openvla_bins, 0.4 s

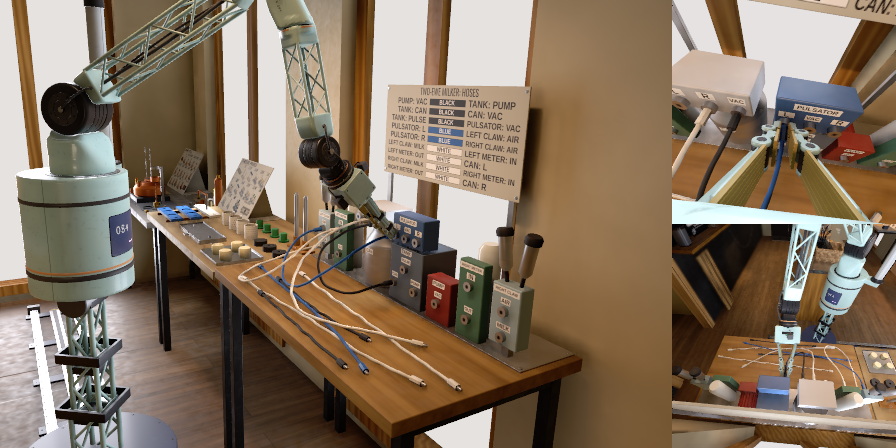R 153 17 1667, 58 61 53, 53 21 -82, 13. Base. Camera 639, 2 -97 -24

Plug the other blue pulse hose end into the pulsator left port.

129 128 128 128 128 129 40 128 128 128
